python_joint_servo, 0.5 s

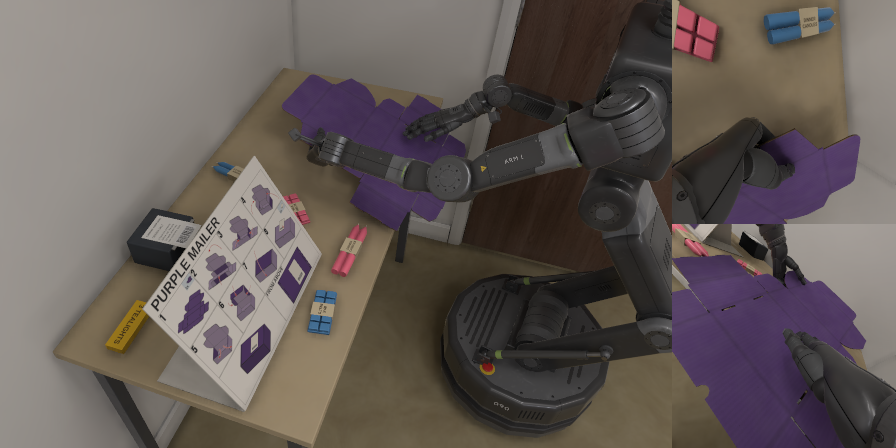R joints 4 14 -21 111 19 -62 -1, 428 -87 797, 12 13 -98, 88 45 17, 29, tips 56 104 75, 27 143 97, 4 153 102, -18 144 97, -40 123 85. L joints 53 16 -35 38 82 -46 91, 708 127 875, 44 -90 -4, -33 -20 92, 0, tips 15 -36 125, 21 -50 126, 4 -53 124, -13 -49 122, -27 -50 109. Torso joints 329. Base. Camera 92 1179 1769, 33 -62 -71, -88 -48 1
right.servo_j([0.072, 0.238, -0.360, 1.943, 0.338, -1.082, -0.025])
right.gripper.move(0.029)
right.move_thumb(0.056, 0.104, 0.075)
right.move_index(0.027, 0.143, 0.097)
right.move_middle(0.004, 0.153, 0.102)
right.move_ring(-0.018, 0.144, 0.097)
right.move_little(-0.040, 0.123, 0.085)
left.servo_j([0.930, 0.275, -0.613, 0.668, 1.434, -0.807, 1.580])
left.gripper.move(0.000)
left.move_thumb(0.015, -0.036, 0.125)
left.move_index(0.021, -0.050, 0.126)
left.move_middle(0.004, -0.053, 0.124)
left.move_ring(-0.013, -0.049, 0.122)
left.move_little(-0.027, -0.050, 0.109)
torso.move(0.329)
base.move(0.000, 0.000, 0.000)

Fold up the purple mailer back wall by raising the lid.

right.servo_j([0.066, 0.238, -0.378, 1.797, 0.354, -0.927, -0.057])
right.gripper.move(0.030)
right.move_middle(0.004, 0.155, 0.100)
right.move_little(-0.040, 0.122, 0.086)
left.servo_j([0.896, 0.282, -0.581, 0.705, 1.458, -0.758, 1.464])
left.move_thumb(0.016, -0.047, 0.121)
left.move_index(0.020, -0.046, 0.124)
left.move_middle(0.004, -0.054, 0.124)
left.move_ring(-0.013, -0.047, 0.122)
